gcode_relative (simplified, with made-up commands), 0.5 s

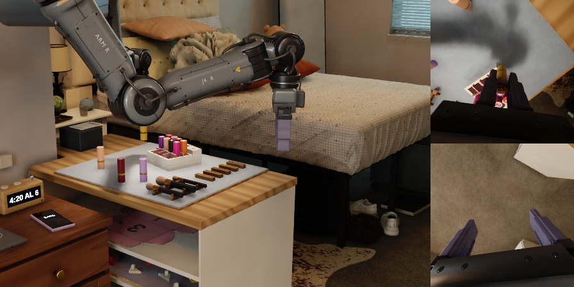R 500 7 1077, 0 0 -100, 0 100 0, 94. L 57 691 952, 1 0 -100, 10 100 0, 21. Base. Camera 423 -1424 1460, -5 96 -27, 100 5 0

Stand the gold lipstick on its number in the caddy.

T2 G91 G1 X77.7 Y-66.1 Z18.1 A0.4 B0.0 C0.5 S13.5
